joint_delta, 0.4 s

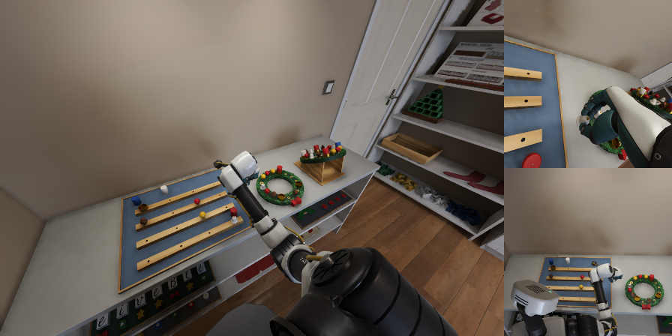R joints 22 21 103 -7 -98 44, 493 -412 938, 0 0 -100, 65 -76 0, 12, tips 15 32 124, 23 59 125, 6 59 125, -10 42 56, -22 42 51. Torso joints 359. Base. Camera 71 -62 1473, 58 -53 -63, -66 -75 2

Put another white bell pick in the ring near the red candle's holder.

R471670443644555592488t501512497i499493497m500492496r500501499l500500500 B500500500
